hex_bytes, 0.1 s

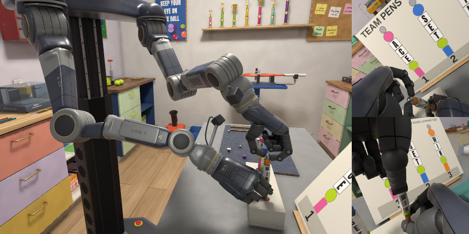R 216 334 492, 71 66 24, 43 -14 -89, 0, tips 16 36 124, 16 56 126, 7 45 64, -10 43 56, -22 42 51. L 217 254 498, 0 100 0, -97 0 25, 0, tips 11 -36 106, 24 -56 109, 7 -44 78, -10 -41 70, -22 -40 62. Base. Camera 412, 0 28 96, 100 2 0

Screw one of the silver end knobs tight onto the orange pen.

800800800800800800FFF800800800800800800800800800800800800800800800800800800800800800FFF7EE82580C81C7D980B800800800800800800800800800800800800
